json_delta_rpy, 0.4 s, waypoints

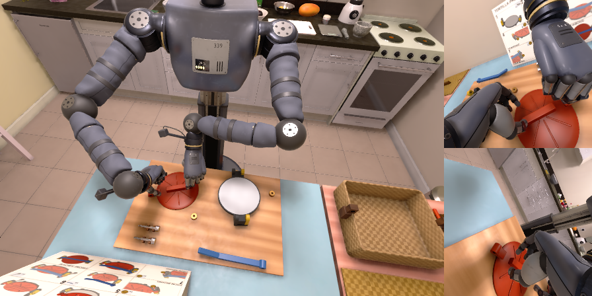R 442 -158 71, -2 30 -95, -97 -25 -5, 18, tips 15 24 124, 15 70 125, 6 44 74, -10 40 66, -21 39 60. L 411 -59 75, 6 -18 -98, -96 -27 -1, 18, tips 15 -24 124, 15 -70 125, 6 -43 75, -10 -40 67, -21 -39 59. Camera 811 55 770, -64 1 -77, -5 100 5

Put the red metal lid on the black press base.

{"right": {"position": {"x": -15.3, "y": 16.9, "z": -4.2}, "rotation": {"roll": 6.6, "pitch": 4.6, "yaw": 1.7}, "thumb": {"thumb_x": -0.5, "thumb_y": 0.0, "thumb_z": -0.5}, "index": {"index_x": -0.2, "index_y": 0.3, "index_z": 0.0}, "middle": {"middle_x": -0.1, "middle_y": 0.0, "middle_z": -0.6}, "little": {"little_x": 0.3, "little_y": 0.0, "little_z": -0.7}}, "left": {"position": {"x": -5.3, "y": -0.7, "z": -7.0}, "rotation": {"roll": 0.6, "pitch": 0.8, "yaw": -0.6}, "thumb": {"thumb_x": 0.1, "thumb_y": 0.2, "thumb_z": 0.0}, "index": {"index_x": -0.1, "index_y": -0.1, "index_z": 0.0}, "middle": {"middle_x": 0.0, "middle_y": 0.0, "middle_z": 0.1}, "ring": {"ring_x": 0.0, "ring_y": -0.1, "ring_z": 0.2}, "little": {"little_x": -0.6, "little_y": -0.2, "little_z": -0.3}}}
